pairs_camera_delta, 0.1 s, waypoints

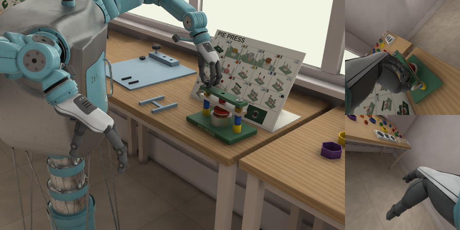R -151 86 843, -2 90 44, 92 19 -35, 96, tips 15 -12 123, 21 106 124, 4 106 125. L 128 -123 1503, -1 90 43, -58 -35 74, 35, tips 15 -22 124, 24 -72 125, 6 -72 125. Base. Camera 710, 1 -90 -44

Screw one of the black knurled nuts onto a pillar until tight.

R: position x=-1 y=+0 z=+0 rotation rx=+0.1 ry=-0.4 rz=-0.5 | L: position x=+1 y=-1 z=-1 rotation rx=+0.2 ry=-22.7 rz=-11.1 grip=+1 thumb thumb_x=+0 thumb_y=+0 thumb_z=+0 index index_x=+0 index_y=+1 index_z=+0 middle middle_x=+0 middle_y=+0 middle_z=+0 | base forward=+0 left=+0 turn_left=+0.0
